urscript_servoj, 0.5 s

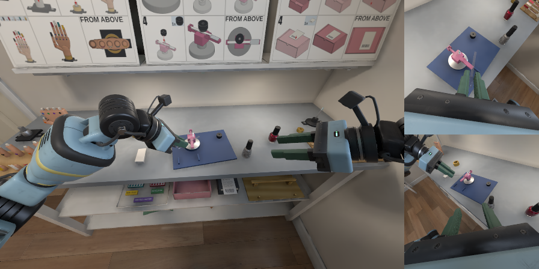R joints 88 79 -45 136 -89 47 1, 459 -206 948, 48 66 -58, 81 -58 0, 48. L joints 92 32 -51 115 -117 80 13, 544 55 881, 37 -52 -77, -81 -58 1, 12. Torso joints 305. Base. Head -1 43. Camera 228 -2 1211, 73 -2 -68, -3 -100 0
servoj([1.5400, 1.3713, -0.7939, 2.3772, -1.5493, 0.8136, 0.0245]) # right
rq_move(144) # right
servoj([1.6100, 0.5580, -0.8884, 1.9990, -2.0368, 1.3939, 0.2250]) # left
rq_move(228) # left
set_torso([0.305])
set_base([0.000, 0.000, 0.0000])
set_head([-0.0259, 0.7522])

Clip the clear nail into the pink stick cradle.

servoj([1.6616, 0.3555, -1.0196, 1.9912, -2.5154, 1.6881, 0.9298]) # left
rq_move(232) # left
set_base([0.000, 0.000, 0.0002])
set_head([-0.0275, 0.7495])
